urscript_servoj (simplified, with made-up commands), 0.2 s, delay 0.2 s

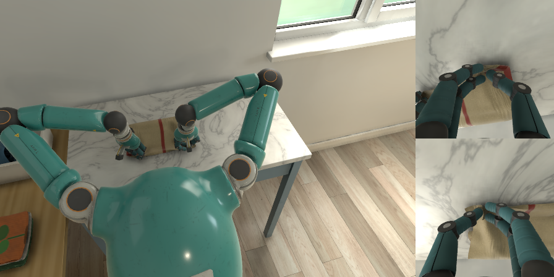R joints 142 67 -87 143 96 -80 14, 370 -105 887, 27 0 -96, -2 100 0, 3, tips 0 -12 145, 12 9 146, -12 8 147. L joints 142 71 -88 141 -82 72 160, 372 94 888, 21 -12 -97, 51 86 1, 2, tips 0 11 145, 12 -10 146, -12 -5 146. Torso joints 329. Base. Camera -365 -31 1748, 65 -14 -75, -22 -98 0
right: servoj([2.4840, 1.1751, -1.5210, 2.4880, 1.6744, -1.3908, 0.2451])
right: rq_move(249)
right: set_thumb([0.000, -0.012, 0.145])
right: set_index([0.012, 0.009, 0.146])
right: set_middle([-0.012, 0.008, 0.147])
left: servoj([2.4775, 1.2453, -1.5396, 2.4655, -1.4275, 1.2649, 2.7860])
left: rq_move(251)
left: set_thumb([0.000, 0.011, 0.145])
left: set_index([0.012, -0.010, 0.146])
left: set_middle([-0.012, -0.005, 0.146])
set_torso([0.329])
set_base([0.000, 0.000, 0.0000])

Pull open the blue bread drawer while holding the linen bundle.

right: servoj([2.4916, 1.1786, -1.5132, 2.4839, 1.6891, -1.3959, 0.2385])
right: rq_move(193)
right: set_thumb([0.000, -0.024, 0.146])
right: set_index([0.012, 0.022, 0.147])
right: set_middle([-0.012, 0.023, 0.147])
left: servoj([2.4850, 1.2488, -1.5319, 2.4611, -1.4122, 1.2712, 2.7789])
left: rq_move(194)
left: set_thumb([0.000, 0.024, 0.146])
left: set_index([0.012, -0.023, 0.147])
left: set_middle([-0.012, -0.023, 0.146])
